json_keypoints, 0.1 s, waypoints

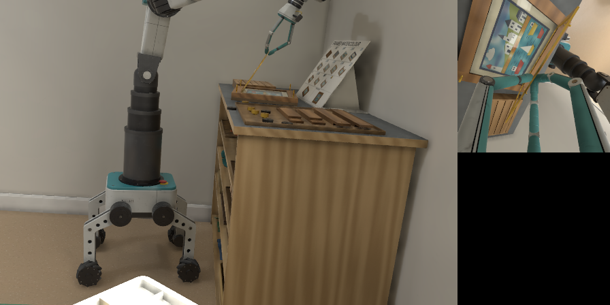R 481 -135 993, -38 15 -91, -87 28 41, 0, tips 0 -8 199, 4 3 199, -4 3 199. Base. Camera -105 -1951 1016, 24 94 -23, 97 -22 8
{"arm": {"points": [526.7, -153.7, 1102.4, 489.9, -138.3, 988.7, 472.5, -132.6, 996.9], "thumb": [0.0, -7.5, 198.6], "index": [3.9, 3.3, 198.6], "middle": [-4.2, 3.4, 198.8]}, "base": [0.0, 0.0, 0.000]}

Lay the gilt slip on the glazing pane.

{"arm": {"points": [569.9, -167.8, 1067.5, 527.6, -150.1, 955.7, 504.5, -142.7, 969.1], "thumb": [0.0, 4.6, 194.2], "index": [-11.5, -6.6, 191.3], "middle": [10.5, -6.1, 191.8]}, "base": [0.1, 0.6, 0.000]}
